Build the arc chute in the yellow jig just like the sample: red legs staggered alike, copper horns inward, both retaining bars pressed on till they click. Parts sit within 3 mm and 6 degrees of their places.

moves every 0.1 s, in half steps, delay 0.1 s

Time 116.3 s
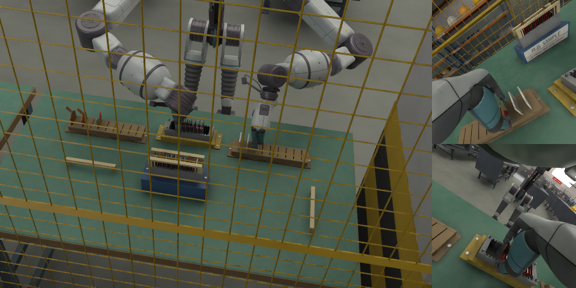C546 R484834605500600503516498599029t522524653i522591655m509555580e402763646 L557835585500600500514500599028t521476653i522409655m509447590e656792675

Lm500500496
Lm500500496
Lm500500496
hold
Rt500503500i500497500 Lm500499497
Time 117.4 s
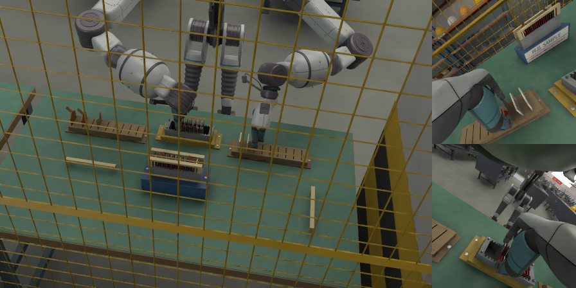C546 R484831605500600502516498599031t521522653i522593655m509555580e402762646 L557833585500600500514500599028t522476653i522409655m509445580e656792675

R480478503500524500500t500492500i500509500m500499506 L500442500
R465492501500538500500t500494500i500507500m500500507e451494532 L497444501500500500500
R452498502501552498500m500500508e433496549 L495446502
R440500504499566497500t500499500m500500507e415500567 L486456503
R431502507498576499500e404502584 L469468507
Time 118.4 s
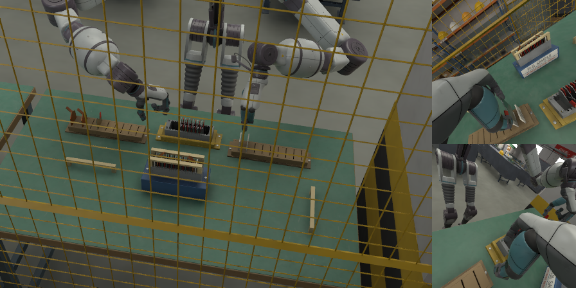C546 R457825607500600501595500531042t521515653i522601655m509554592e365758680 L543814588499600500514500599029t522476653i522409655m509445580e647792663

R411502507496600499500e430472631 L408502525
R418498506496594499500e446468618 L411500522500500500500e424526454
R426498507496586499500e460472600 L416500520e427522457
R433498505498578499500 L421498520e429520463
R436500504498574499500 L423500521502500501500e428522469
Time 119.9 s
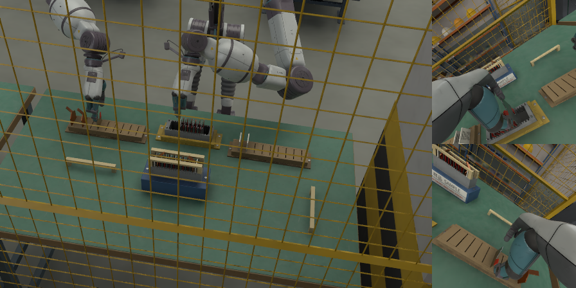C546 R406827610501600500485500401042t521515653i522601655m509554593e344751730 L483815604498600501514500599029t522476653i522409655m509445580e593808639

R500536500 L500530500499500502500e510512513
R502530501 L500526500
R500516500 L500514500
hold
hold
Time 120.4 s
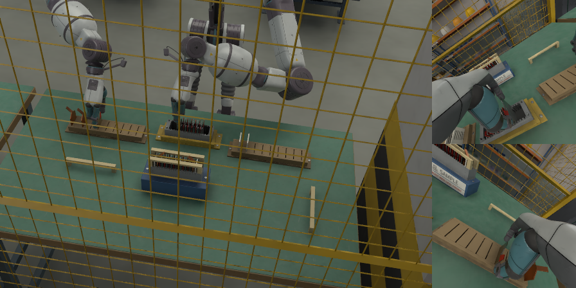C546 R405836610500600501484501401042t521515653i522601655m509554593e345754729 L483822604497600500514500599029t522476653i522409655m509445580e595811642

hold
Rt500502500i500499500 L500502500
Rt500505500i500495500 L500504500
Rt500509500i500492500 L502506501
Rt500511500i500490500 L502508501
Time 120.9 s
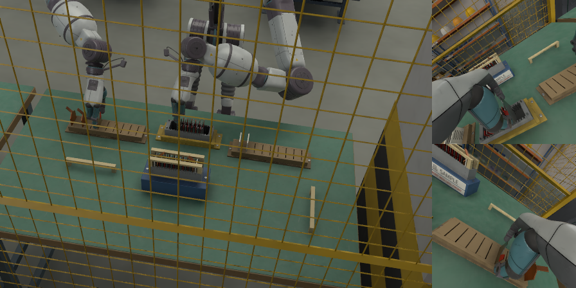C546 R405836610499600501484500401040t521517653i522600655m509554593e345754729 L483822604497600500514500599029t522476653i522409655m509445580e595811642

Rt500500501i500499500 L500510500
Rt500503500i500496500m500500498 L498512499
Rt501505499i501494499m500499496 L500518500
Rt501507499i501492499 L500522500
Rt500507499i501493499m500500496 L500526500
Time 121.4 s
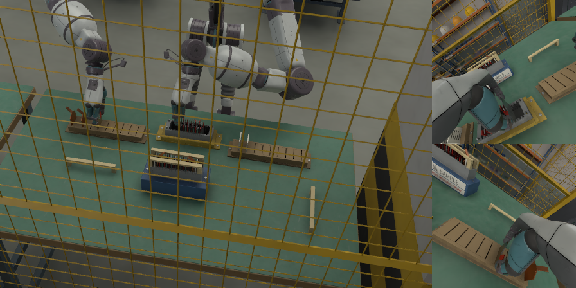C546 R405836610499600501484500401029t521524653i522592655m509554591e345754729 L483826604497600500514500599029t522476653i522409655m509445580e595812644

Rm500500496 L500530500
Rm500500496 L500528500
Rm500500496 L500522500e507502505
Rm500500496 L500516500
L500512500
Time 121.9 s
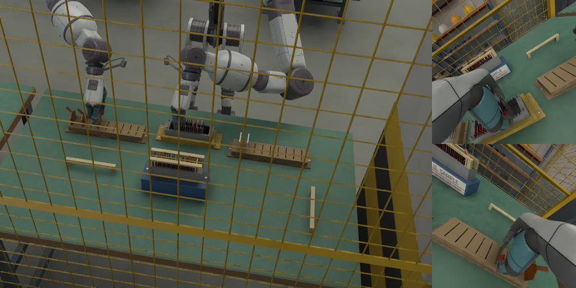C546 R405836610499600501484500401028t521524653i522591655m509554585e345754729 L483833604497600500514500599029t522476653i522409655m509445580e597814646

Rm500501497
hold
hold
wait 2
R500490500 Lt500497500i500503500
R501480498 L500498500t500499500i500501500
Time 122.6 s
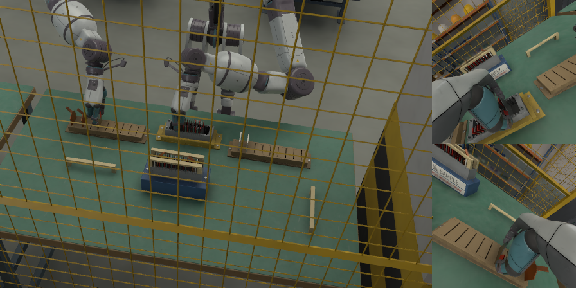C546 R405836611499600501484501401029t521524653i522591655m509555581e345754729 L483834604497600500514500599028t522476653i522409655m509445580e597815647

R501464498t501506499m500501499 L500488500t500501500i500499500
R500454500 L500474500t500501500
R500444500 L502462501t500501500i500499500
R500440500 L504458500t500501500i500499500
R502444501500498500500 L510472497t500505500i500495500m500500502
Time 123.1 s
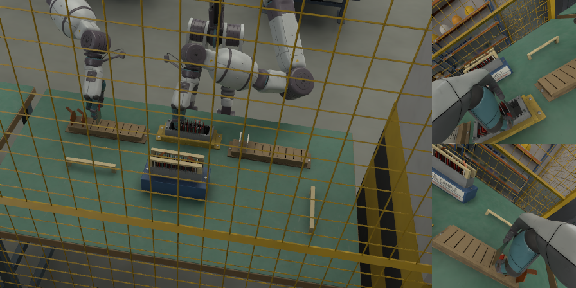C546 R405824610499600500484500401029t522524653i522591655m509556580e344751730 L483828604497600500514500599031t521478653i522407655m509445580e596813645

R504448500500494500500 L517488494t500508500i500492500m500501507
R513462499500482500500 L527498492m500502509
R527474498500470500500 L534498490501500498500t500504500m500501509e533488503
R540488497500454500500 L541500489m500500506e539486505
R549496496501442498500 L546498486m500499504e546488510
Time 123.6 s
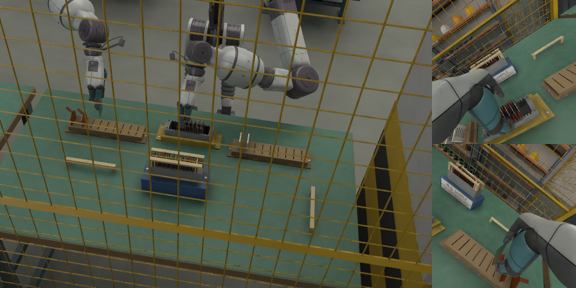C546 R410814610499600500501500400029t522524653i522591655m509556580e344748731 L490825602498600500514500599041t521485653i522399655m509446589e601811645

R557502497503430499500 L549502485e549490513
R564500496501422498500 L552500484
R567500495501420498500 L554500483m500500501
R567500495501420498500e512510442 L552500484
R569502495501418498500 L552500484501500498500
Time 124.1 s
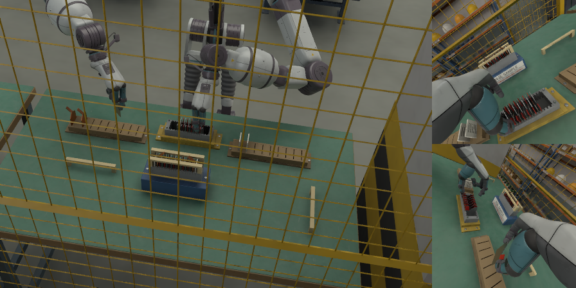C546 R426813609499600500564500423029t522524653i522591655m509556580e345750724 L503825598498600500514500599042t521486653i522399655m509446593e614808648

R573502495503412499500 L554500485
R579502495503406499500 L558500485e555478520
R587502494503398499500 L561500482
R591502494503392499500e571532362 L564500480500502500500
R593502494504392501500e585526358 L561502482
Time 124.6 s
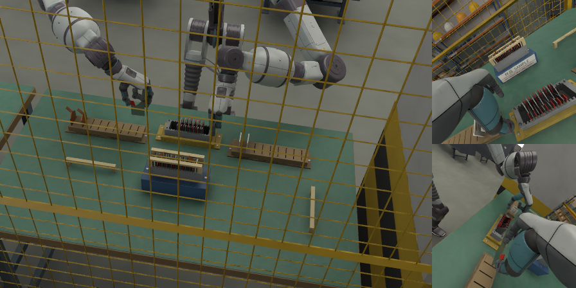C546 R446813608500600499600500499029t522524653i522591655m509556580e354757699 L519825594499600501514500599042t521486653i522399655m509446593e628803653

R589500493504396501500e595518359 L559500481500500500500
R584500495504400501500e602510371 L556500484
R579504497503406503500e603508384 L553502487
R573498495501416503500e599500400 L548496487498500499500
R564502498503426503500e591498418 L543500489
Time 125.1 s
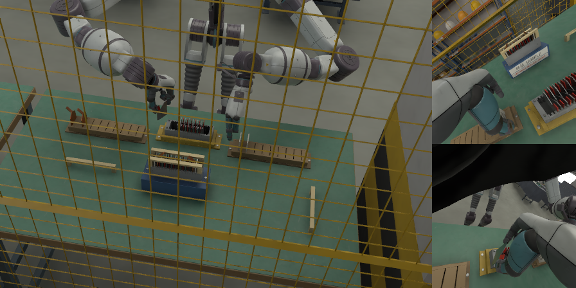C546 R469813606502600500561499579029t522524653i522591655m509556580e378761666 L534825589500600500515500599042t521485653i522399655m509446593e641797660

R553500498501438503500e576484434 L534498490
R542500497501450503500e560462447 L525500491
R526508500501466503500e541464463 L517514496
R515512500499480502500e523474479 L510524497
R506528500499492502500e511484489 L504536501
